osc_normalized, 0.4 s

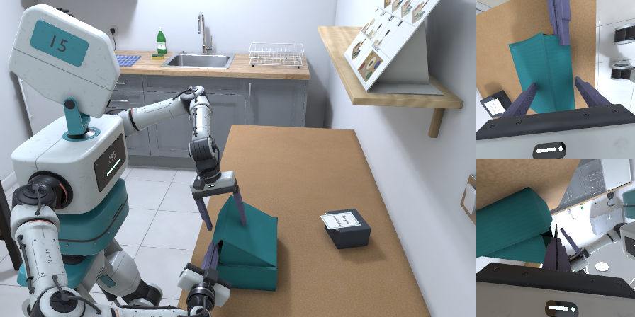R 459 -103 927, -1 100 0, -87 0 49, 2. L 484 -3 943, 26 0 -96, -96 -1 -26, 100. Base. Camera 619 -949 1673, -9 88 -47, 99 11 0

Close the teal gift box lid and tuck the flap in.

[0.000, 0.000, 0.000, 0.000, 0.000, 0.000, 0.95, 0.045, 0.000, 0.028, -0.002, 0.085, -0.001, -0.37, 0.000, 0.000, 0.000]
